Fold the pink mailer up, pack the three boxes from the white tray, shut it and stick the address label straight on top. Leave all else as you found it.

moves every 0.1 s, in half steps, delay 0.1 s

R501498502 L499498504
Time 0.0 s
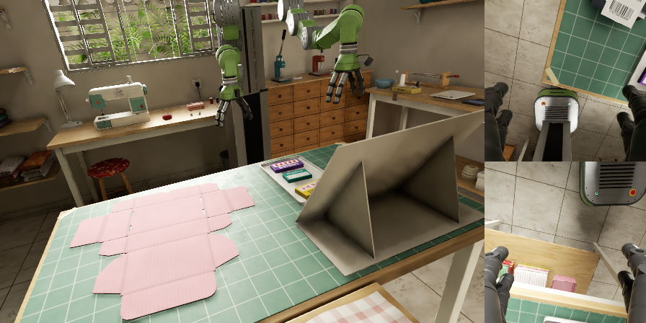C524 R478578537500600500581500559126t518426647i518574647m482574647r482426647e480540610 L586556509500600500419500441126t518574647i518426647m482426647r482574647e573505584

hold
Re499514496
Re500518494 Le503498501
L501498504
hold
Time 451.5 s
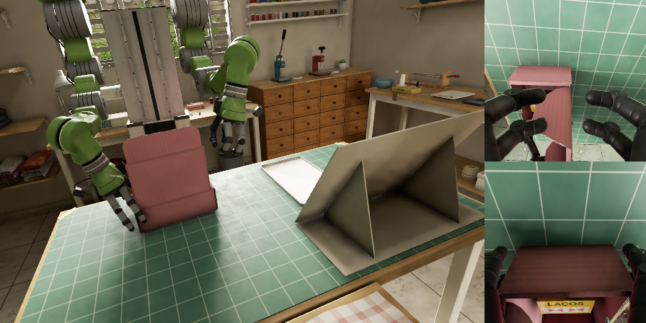C524 R410599410532594513461500592126t519426647i518574646m482580644r482424645e364538474 L475570424469594487539500408040t518528630i518472631m482473631r482528631e463530498

Rm500455511 L495564493493498511500
L482522492497500503500
L468500494
L458500502
Rm500454510 L453500500
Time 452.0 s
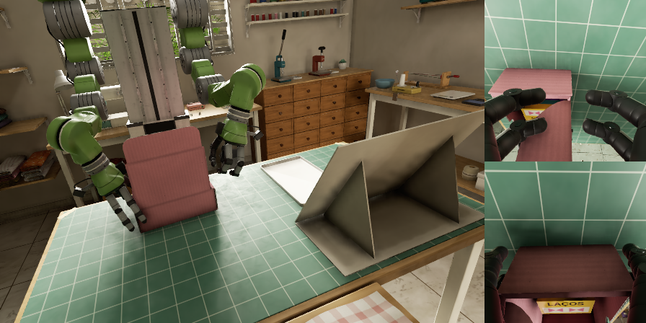C524 R410599410532594513461500592126t519426647i518574646m482580644r482424645e364538475 L471581422463591484539500408040t518528630i518472631m482473631r482528631e463537500

L455500493
Rm500454510 L458500483
L464500477
Rm500456510 L468498469
L473500467
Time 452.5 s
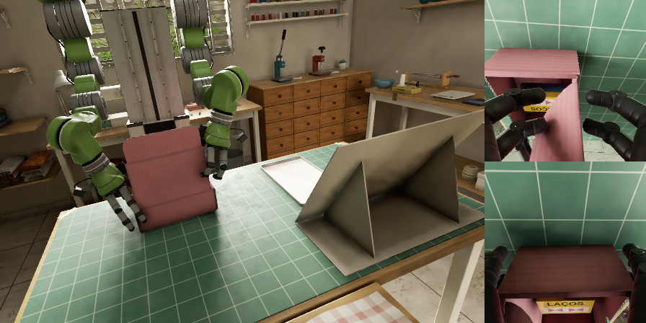C524 R410599411532594513461500592126t519426647i518574646m482578644r482424645e364538474 L461581418463591484539500408040t518528630i518472631m482472631r482528631e459539500

L482500479
hold
hold
Rm500457510
hold
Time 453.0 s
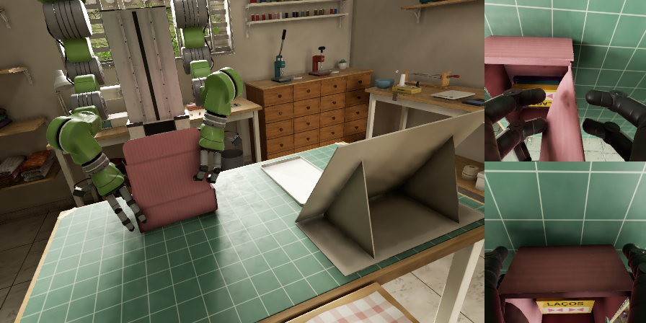C524 R410599411532594514461500592126t519426647i518574646m482578644r482424645e364538474 L457581415463591484539500408040t518528630i518472631m482472631r482528631e459538497

hold
Lt500494500i500506500r500494500
Lt500489500i500511500r500489500
Lt500489500i500512500r500488500
Rm500458510 Lt500503500i500501499m500504499r500499499
Lt500502498i500504496m500511496r500496496
Lt500497496i500509493m500518492r500491492
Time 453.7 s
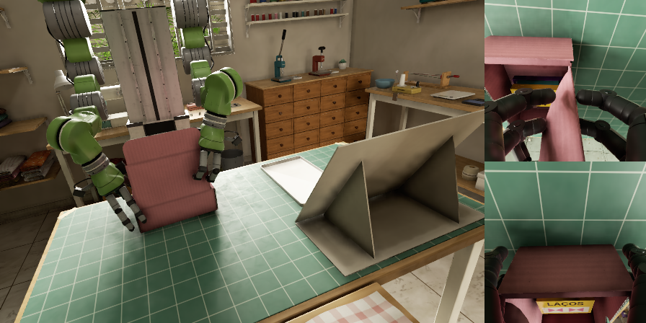C524 R410599411532594513461500592126t519426647i518574646m482578644r482424645e364538474 L457581415463591484539500408023t518521630i518481630m482472631r482519630e459538497

Lt500492495i500512493m500519491r500488492
Lt500493496i500510494m500514493r500488493
Rm500458511 Lt500495498i500507497m500509496r500488493
Rm500458511 Li500503500m500505499
Rm500458511 Lt500491499i500508500m500509499r500483493
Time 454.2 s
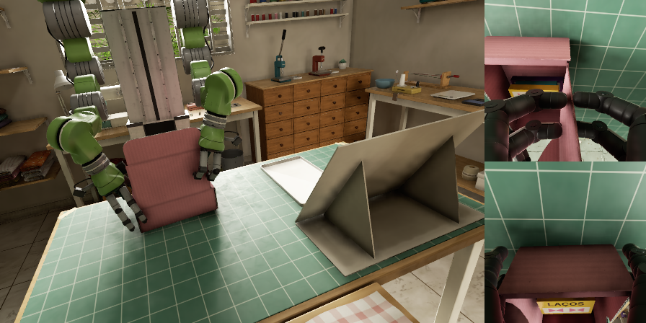C524 R410599411532594514461500592126t519426647i518574646m482579644r482424645e364538475 L458581415463591483540499408004t518514625i518494622m482490623r482514627e459538497

Li500505501m500507501r500484494
Rm500456511 Lt500495500i500503501m500503502r500488496
Lt500498500i500501501m500500502r500491496
Lt501500500i500498502m500498502r500494497
Lt500501501i500497502m500496502r500496498
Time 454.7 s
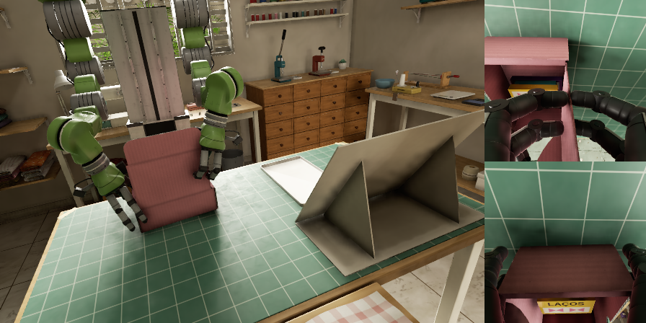C524 R410599411532594514460500592126t519426647i518574646m482580643r482424645e364538474 L458581415463591483540499408001t518511628i518495625m482491627r482512629e459538498

Rm500455511 Lt500502501i500496502m500495502r500497498
Li500495503r500498499
L494502502t500502501i500495503m500498501r500499499
Li500496502m500499501r500499500
Rm500455511 Lt500502501i500497501m500499501r500499500
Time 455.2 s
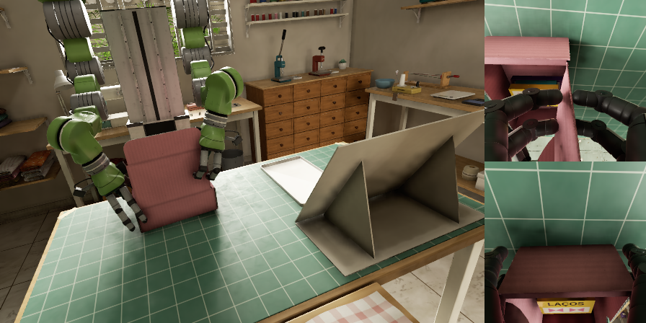C524 R410599411532594514460500592126t519426647i518574646m482580644r482424645e364538474 L458581415463591483540499408009t518514629i518489629m482485629r482514629e459538498

Lm500499501r500499501
Rm500454510
Lt500500501i500498501m500501501r500501501
hold
hold
Rm500456510 L500502500t500501500i500498501m500499500r500501500
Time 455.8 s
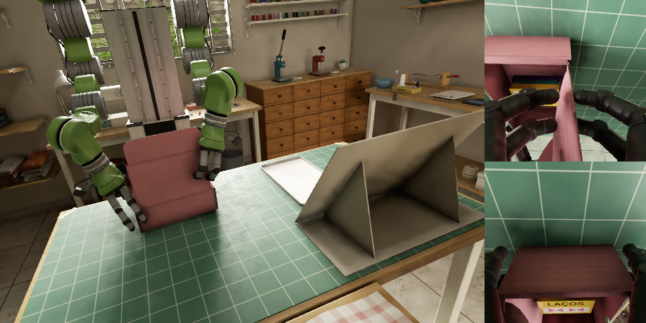C524 R410599411532594514460500592126t519426647i518574646m482578644r482424645e364538474 L457581415463591483540499408014t518516631i518485630m482484631r482516631e459538498

Lt500507499i500492500m500493499r500507499
Rm500457510 L502500499t500512501i500487500m500486499r500514499
L502500499m500486499r500512499
L503500501t500506501m500488499r500506500
L503500503
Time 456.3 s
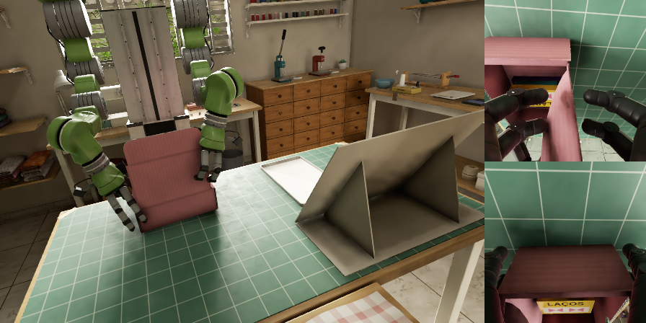C524 R410599411532594514461500592126t519426647i518574646m482578644r482424645e364538474 L458581415463591484539500408035t518526632i518475631m482473630r482527630e459538497

L508500506t500501499
Rm500458511 L515500512t500500499m500501500
L521500516m500503500
L523500517m500505500
L523500517m500505500
